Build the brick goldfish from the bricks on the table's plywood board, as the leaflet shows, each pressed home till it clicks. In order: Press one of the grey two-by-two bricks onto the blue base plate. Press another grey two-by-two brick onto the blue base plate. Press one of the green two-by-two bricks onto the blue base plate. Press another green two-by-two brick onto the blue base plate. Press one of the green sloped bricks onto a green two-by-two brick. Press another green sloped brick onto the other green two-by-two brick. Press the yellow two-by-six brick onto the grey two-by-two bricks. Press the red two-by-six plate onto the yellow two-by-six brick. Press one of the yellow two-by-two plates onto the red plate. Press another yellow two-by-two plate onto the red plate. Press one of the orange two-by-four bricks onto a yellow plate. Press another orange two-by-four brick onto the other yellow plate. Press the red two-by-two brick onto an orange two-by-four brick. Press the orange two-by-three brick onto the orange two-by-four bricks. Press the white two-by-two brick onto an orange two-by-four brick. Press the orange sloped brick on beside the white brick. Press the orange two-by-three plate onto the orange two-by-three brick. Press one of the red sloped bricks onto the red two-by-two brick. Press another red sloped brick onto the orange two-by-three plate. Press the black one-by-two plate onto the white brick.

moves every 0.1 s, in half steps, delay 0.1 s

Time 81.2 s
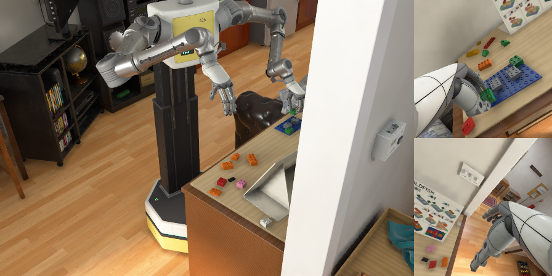C534 R515680575500600500554500416104t509490633i525612635m507613635r489613631e418655596 L613777726499600500429499570025t515470634i525428635m507428635r489454560e593687824

L500510500t502467487
L498514499499500497500t502467487
L498516499t502467487
L498514499t502467487
L499510497t502467487
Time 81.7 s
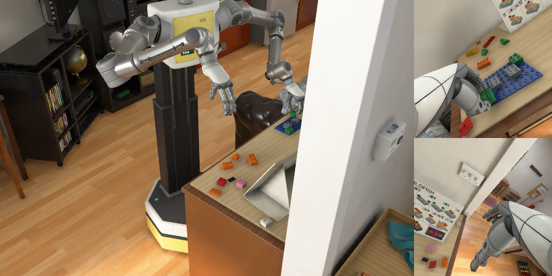C534 R515680575500600500554500416104t509490633i525612635m507613635r489613631e418655596 L613780726501600499428501570025t515470634i525428635m507428635r489454560e592691824

L499508497t502467487
L498508499t502467487
L497506501t502467487i499517495
L497504501t502467487
L497506501t502467487i498517495
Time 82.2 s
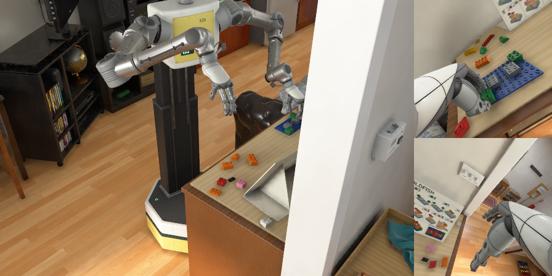C534 R515680575500600500554500416104t509490633i525612635m507613635r489613631e418655596 L613783725501600499428501570025t515470634i525428635m507428635r489454560e591694823

L497508501t502467487
L497512501t502467487
L497518501t502467487
L497518501t502467487
L496520503t504466487m499515494
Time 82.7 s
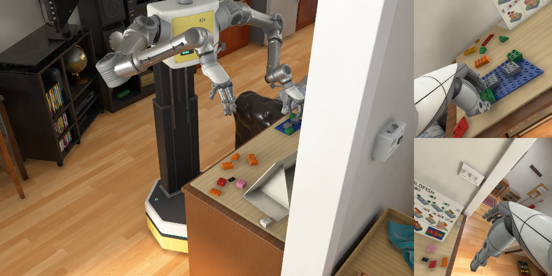C534 R514680575500600500554500416104t509490633i525612635m507613635r489613631e418655595 L614784725501600499429501570025t515470634i525429635m507429634r489454560e590695823

Lt504466487
Lt504466487
Lt504466487
Lt504466487
Lt503474491i498512496m500511496
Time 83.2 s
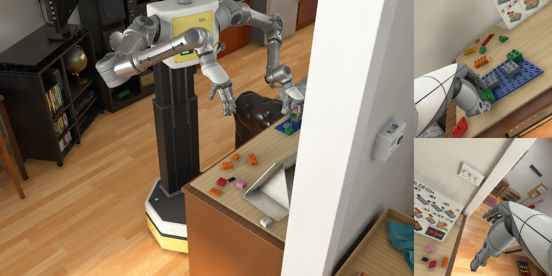C534 R514680575500600500554500416104t509490633i525612635m507613635r489613631e418656595 L613784725501600499429502570025t515470634i525429635m506429634r489454560e590696823

L496508503t501491498i499504499m500504499
L497500501t500501500i500499500m500500501
L497498501m500499500
L496498503500500500500
L496494503t500499500i500499500
L496492503t500501500i500498500m500498500
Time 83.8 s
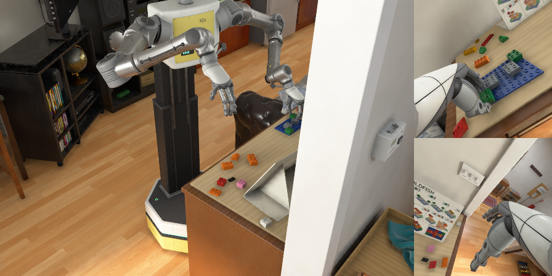C534 R515680575500600500554500416104t509490633i525612635m507613635r489613631e418656595 L614784725501600499429501570030t515473634i525427635m506427634r489454560e590695823

L497488501t499506499i500493500m500493500r500501503
L498482499t499503499i500497500m500496500r500502505e512482497
L500466500t499504500i500496500m500495501r500501506
L499452497t499504501i500495500m501495501r500501506
L498442481r500501505
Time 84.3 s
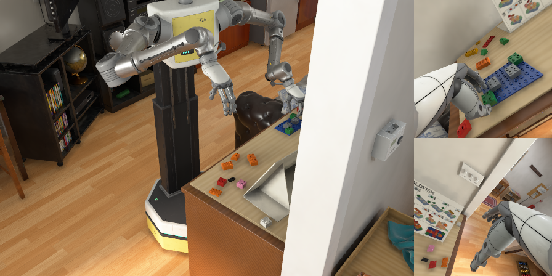C534 R515680575500600500554500416104t509490633i525612635m507613635r489613631e418655596 L614779725501600499429501570039t514477633i525422635m506421635r489456565e592691823

L502438459m500498500
L506448426r500500502
L508462398
L510472383r500500501e546554400
L510478379502500501500e541560393
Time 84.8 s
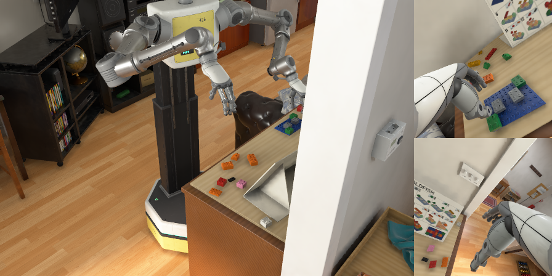C534 R514680575500600500554500416104t509490633i525612635m507613635r489613631e418655596 L615766710501600499428501570048t513481634i525417635m506417635r489456571e601690813

L508484378e533560387
L506486377e524558381
L507490375e517554378
L507498380e510548379
L508518398498498499500e498544395
